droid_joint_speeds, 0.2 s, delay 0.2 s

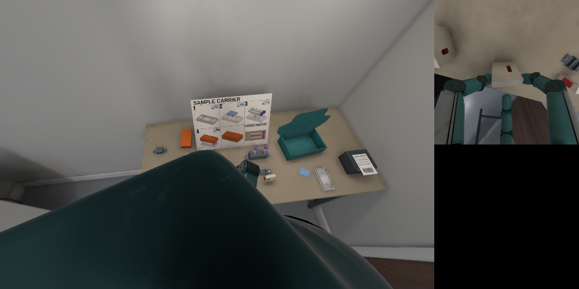R joints -50 -1 95 27 -104 76, 243 221 846, 18 -12 -98, 91 -35 21, 46, tips 0 -36 152, 31 18 152, -20 12 148. Torso joints 812. Base. Head 64 60. Camera 59 60 1690, 22 45 -87, 90 -44 0

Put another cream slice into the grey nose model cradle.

[-0.08, 0.00, 0.32, 0.01, -0.22, 0.10, 0.79, 0.000, 0.000, 0.000, 0.000, 0.000, 0.000, 0.000, 0.000, 0.000, 0.000, 0.000, 0.000, 0.00, 0.00, 0.00]
